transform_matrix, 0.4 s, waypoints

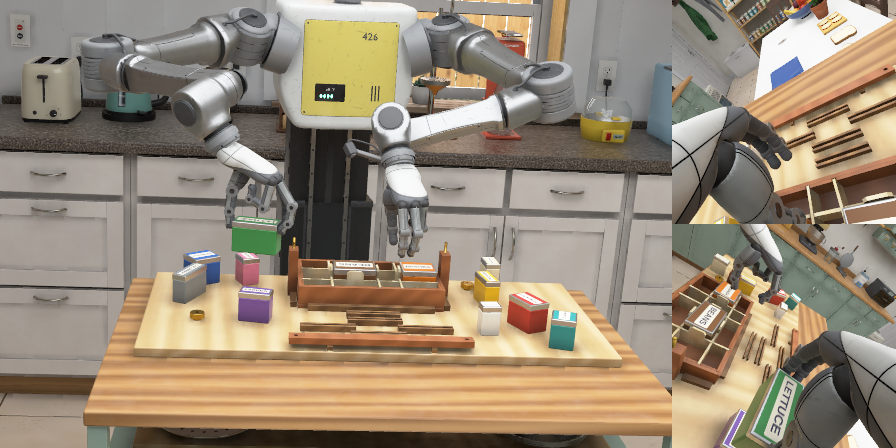R 671 -265 200, 1 -1 -100, 35 94 0, 77, tips 11 3 134, 26 96 136, 7 97 135, -11 46 60. L 614 11 143, 0 1 -100, -99 -16 0, 54, tips 13 -16 134, 26 -86 136, 7 -86 136, -11 -44 71. Base. Camera 2474 -485 715, -94 19 -27, 18 98 5
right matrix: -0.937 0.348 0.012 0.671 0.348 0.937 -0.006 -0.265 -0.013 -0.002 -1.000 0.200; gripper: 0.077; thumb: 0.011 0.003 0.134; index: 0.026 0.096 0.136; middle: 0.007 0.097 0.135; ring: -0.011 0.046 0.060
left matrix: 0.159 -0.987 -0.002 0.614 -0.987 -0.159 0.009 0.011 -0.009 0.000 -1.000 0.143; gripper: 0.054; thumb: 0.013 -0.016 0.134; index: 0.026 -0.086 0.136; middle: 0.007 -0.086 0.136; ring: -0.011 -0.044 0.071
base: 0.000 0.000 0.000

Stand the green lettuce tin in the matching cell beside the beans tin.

right matrix: -0.973 0.230 0.002 0.583 0.230 0.973 0.000 -0.158 -0.002 0.001 -1.000 0.214; gripper: 0.062; thumb: 0.011 0.023 0.134; index: 0.025 0.088 0.136; middle: 0.007 0.088 0.134; ring: -0.011 0.046 0.061
left matrix: 0.601 -0.800 0.000 0.718 -0.800 -0.601 0.007 0.137 -0.005 -0.004 -1.000 0.141; index: 0.026 -0.087 0.136; ring: -0.011 -0.044 0.072
